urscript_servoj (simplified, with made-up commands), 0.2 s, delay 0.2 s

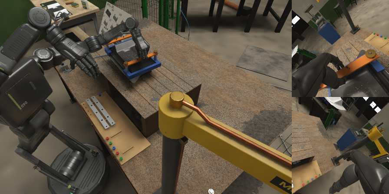R joints 130 3 -80 72 -90 101 -111, 432 71 638, -1 0 -100, 100 0 -1, 96, tips 15 -12 123, 21 106 124, 4 106 125, -13 107 122, -28 104 102. L joints 61 65 -24 62 88 -93 -47, 478 547 379, 0 0 -100, -80 60 0, 27, tips 15 -24 125, 25 -65 126, 7 -66 125, -10 -43 56, -22 -42 51. Torso joints 381. Base. Camera 885 -399 1090, -27 63 -73, 94 33 -5
right: servoj([2.2648, 0.0475, -1.3976, 1.2568, -1.5768, 1.7542, -1.9296])
right: rq_move(0)
right: set_thumb([0.015, -0.012, 0.123])
right: set_index([0.021, 0.106, 0.124])
right: set_middle([0.004, 0.106, 0.125])
right: set_ring([-0.013, 0.107, 0.122])
right: set_little([-0.028, 0.104, 0.102])
left: servoj([1.0673, 1.1383, -0.4257, 1.0800, 1.5274, -1.6180, -0.8226])
left: rq_move(183)
left: set_thumb([0.015, -0.024, 0.125])
left: set_index([0.025, -0.065, 0.126])
left: set_middle([0.007, -0.066, 0.125])
left: set_ring([-0.010, -0.043, 0.056])
left: set_little([-0.022, -0.042, 0.051])
set_torso([0.381])
set_base([0.000, 0.000, 0.0000])

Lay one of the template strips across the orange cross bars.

right: servoj([2.2651, 0.0486, -1.3973, 1.2580, -1.5766, 1.7545, -1.9292])
left: servoj([1.0659, 1.1389, -0.4254, 1.0817, 1.5275, -1.6170, -0.8213])
left: rq_move(147)
left: set_thumb([0.015, -0.019, 0.125])
left: set_index([0.024, -0.074, 0.126])
left: set_middle([0.007, -0.074, 0.125])
left: set_ring([-0.010, -0.041, 0.062])
left: set_little([-0.022, -0.041, 0.054])
